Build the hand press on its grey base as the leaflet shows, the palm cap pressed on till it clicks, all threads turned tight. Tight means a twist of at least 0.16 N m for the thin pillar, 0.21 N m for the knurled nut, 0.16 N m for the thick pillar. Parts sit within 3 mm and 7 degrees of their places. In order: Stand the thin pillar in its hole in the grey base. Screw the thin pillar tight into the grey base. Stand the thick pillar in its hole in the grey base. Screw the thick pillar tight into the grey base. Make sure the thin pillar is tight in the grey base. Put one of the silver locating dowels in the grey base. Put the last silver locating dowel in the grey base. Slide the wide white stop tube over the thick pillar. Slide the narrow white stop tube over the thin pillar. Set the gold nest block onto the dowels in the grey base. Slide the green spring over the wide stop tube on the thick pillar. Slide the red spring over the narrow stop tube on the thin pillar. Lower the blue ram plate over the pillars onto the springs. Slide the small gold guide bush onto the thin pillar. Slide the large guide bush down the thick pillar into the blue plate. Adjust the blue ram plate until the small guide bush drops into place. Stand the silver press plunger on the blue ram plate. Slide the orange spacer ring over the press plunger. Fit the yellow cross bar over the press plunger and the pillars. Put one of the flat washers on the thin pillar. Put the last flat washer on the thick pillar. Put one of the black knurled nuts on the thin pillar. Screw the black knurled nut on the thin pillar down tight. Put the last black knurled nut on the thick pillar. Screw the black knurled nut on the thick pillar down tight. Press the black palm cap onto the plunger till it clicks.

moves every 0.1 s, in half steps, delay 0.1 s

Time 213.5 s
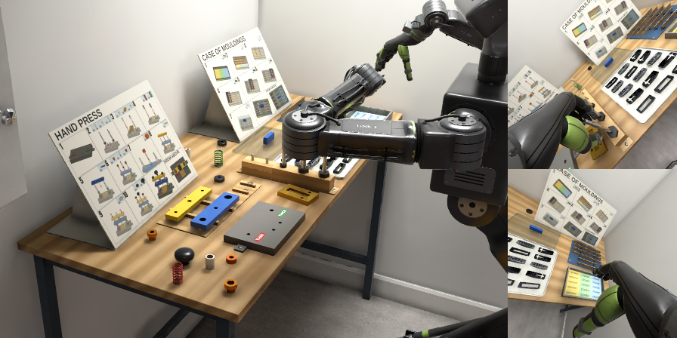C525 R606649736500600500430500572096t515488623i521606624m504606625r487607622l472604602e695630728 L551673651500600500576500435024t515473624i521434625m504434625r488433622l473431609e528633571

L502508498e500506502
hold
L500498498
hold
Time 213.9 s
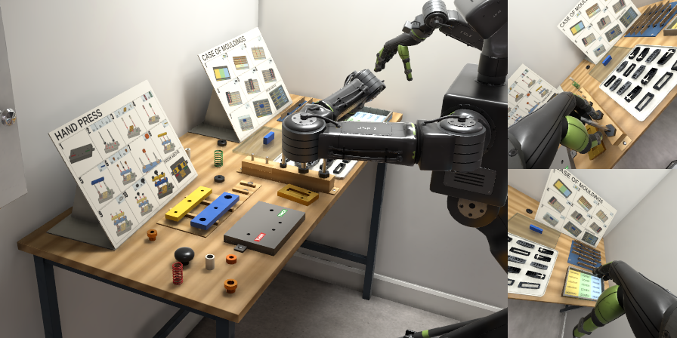C525 R607649736500600500430500572096t515488623i521606624m504606625r487607622l472604602e694630728 L552675652500600500576500435024t515473624i521434625m504434625r488433622l473431609e528634571

Lt500495500i500504500m500505500r500505500l500505500
hold
Lt500495500i500505500m500505500r500505500l500505500
Lt500496500i500505500m500505500r500505500l500505500
Lt500496500i500505500m500505500r500505500l500505500
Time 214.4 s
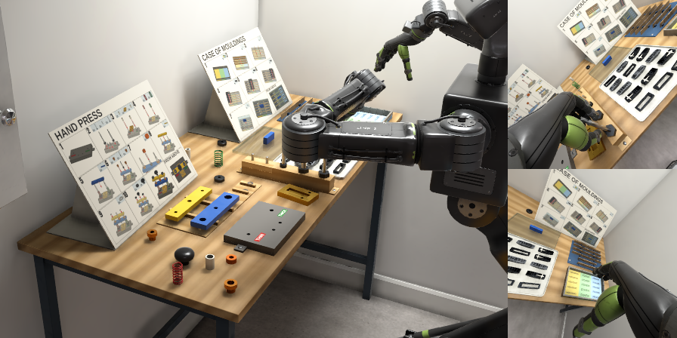C525 R606649736500600500430500572096t515488623i521606624m504606625r487607622l472604602e694630728 L552675652500600500576500435014t515468624i521438625m504439625r488438622l473437609e528634571

Lt500496500i500505500m500505500r500505500l500505500
Lt500496500i500505500m500505500r500506500l500505500
Lt500496500i500505500m500505500r500505500l500505500
Lt500499500i500501500m500503500r500506500l500506500
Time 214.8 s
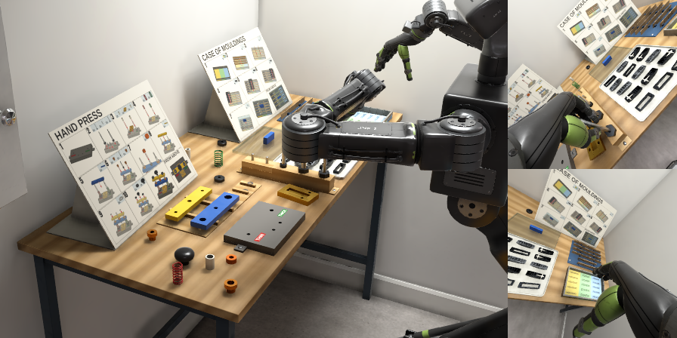C525 R606649736500600500430500572096t515488623i521606624m504606625r487607622l472604602e694630728 L552675652500600500576500435004t515464625i521443626m504445626r488445622l472443609e528634571

Lt500496498i500503498m500500499
Lt501493497i500504498m500500499
hold
Lt501493498i499505499m500502499r500501500l500501500
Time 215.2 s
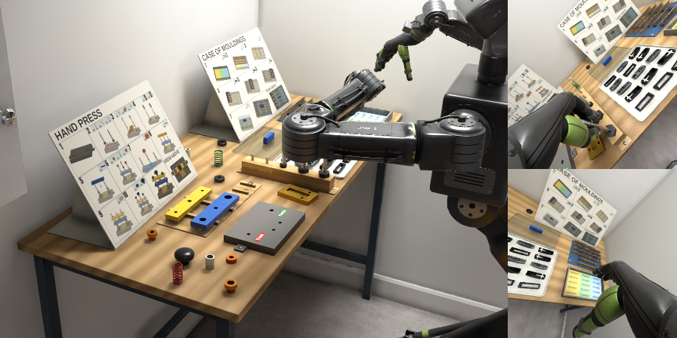C525 R606649736500600500430500572096t515488623i521606624m504606625r487607622l472604602e694630728 L552675652500600500576500435002t515462624i521444625m504446625r488450622l472448609e528634571

hold
Li499506498
L500496498t501493498
L500486498
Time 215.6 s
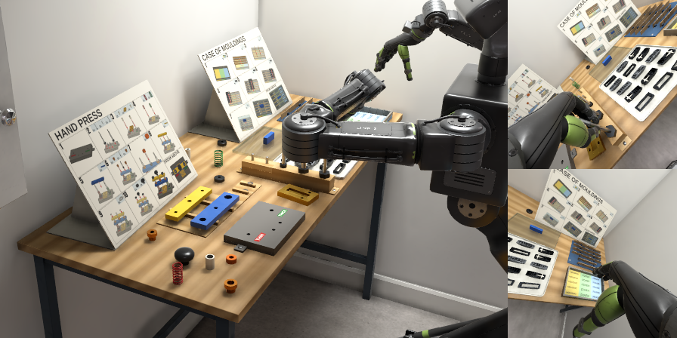C525 R606649736500600500430500572096t515488623i521606624m504606625r487607622l472604602e694630728 L552675652500600500576500435002t515462624i521444626m504446625r488451622l472449609e528634571

L500472496
L497458492t501492498
L490454479500498498500
L466466448500494498500t501491498i500507498
